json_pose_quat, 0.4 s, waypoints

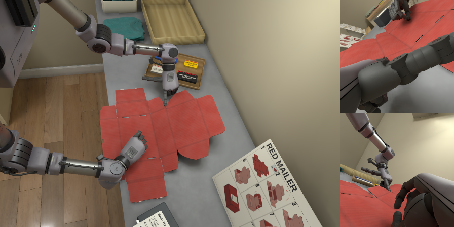R 385 -2 22, 26 69 -67, 53 48 70, 0, tips 16 38 107, 22 58 110, 5 43 74, -11 40 66, -27 38 59. L 515 272 6, 7 1 -100, -11 99 0, 76, tips 122 -1 32, 31 -145 95, 5 -40 64, -11 -38 59, -28 -45 109. Base. Camera 386 -558 986, 12 59 -80, 99 -3 12
{"right": {"position": [0.385, -0.002, 0.022], "rotation": [0.007, 0.311, 0.860, 0.404], "gripper": 0.000, "thumb": [0.016, 0.038, 0.107], "index": [0.022, 0.058, 0.110], "middle": [0.005, 0.043, 0.074], "ring": [-0.011, 0.040, 0.066], "little": [-0.027, 0.038, 0.059]}, "left": {"position": [0.515, 0.272, 0.006], "rotation": [0.036, -0.056, 0.998, 0.002], "gripper": 0.076, "thumb": [0.122, -0.001, 0.032], "index": [0.031, -0.145, 0.095], "middle": [0.005, -0.040, 0.064], "ring": [-0.011, -0.038, 0.059], "little": [-0.028, -0.045, 0.109]}, "base": [0.000, 0.000, 0.000]}

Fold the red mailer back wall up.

{"right": {"position": [0.382, -0.001, 0.014], "rotation": [0.007, 0.308, 0.859, 0.409], "gripper": 0.014, "thumb": [0.011, 0.021, 0.111], "index": [0.021, 0.058, 0.110], "ring": [-0.011, 0.040, 0.065]}, "left": {"position": [0.514, 0.267, 0.007], "rotation": [0.035, -0.051, 0.998, -0.004], "gripper": 0.078, "thumb": [0.122, 0.000, 0.031], "index": [0.032, -0.149, 0.089], "middle": [0.005, -0.040, 0.063], "ring": [-0.011, -0.037, 0.059], "little": [-0.028, -0.046, 0.110]}}
